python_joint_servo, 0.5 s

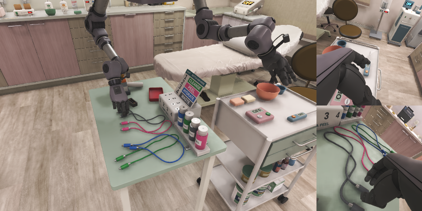R joints -46 8 108 -13 -27 28, 192 -329 37, -1 -2 -100, 98 -18 0, 24, tips 15 27 124, 22 67 125, 5 66 125, -11 40 66, -27 37 60. L joints 34 -11 74 137 79 -60, 695 177 263, 70 -7 -71, 15 -96 25, 96, tips 15 12 123, 26 -105 124, 5 -106 125, -16 -106 122, -40 -102 103. Torso joints 584. Base. Camera 947 -662 623, -67 49 -57, 59 81 0
right.servo_j([-0.800, 0.143, 1.880, -0.231, -0.476, 0.483])
right.gripper.move(0.024)
right.move_thumb(0.015, 0.027, 0.124)
right.move_index(0.022, 0.067, 0.125)
right.move_middle(0.005, 0.066, 0.125)
right.move_ring(-0.011, 0.040, 0.066)
right.move_little(-0.027, 0.037, 0.060)
left.servo_j([0.591, -0.184, 1.292, 2.392, 1.373, -1.051])
left.gripper.move(0.096)
left.move_thumb(0.015, 0.012, 0.123)
left.move_index(0.026, -0.105, 0.124)
left.move_middle(0.005, -0.106, 0.125)
left.move_ring(-0.016, -0.106, 0.122)
left.move_little(-0.040, -0.102, 0.103)
torso.move(0.584)
base.move(0.000, 0.000, 0.000)

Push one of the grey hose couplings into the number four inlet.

right.servo_j([-0.746, 0.127, 1.773, -0.239, -0.417, 0.474])
right.move_thumb(0.015, 0.027, 0.125)
right.move_index(0.022, 0.067, 0.126)
right.move_ring(-0.011, 0.040, 0.067)
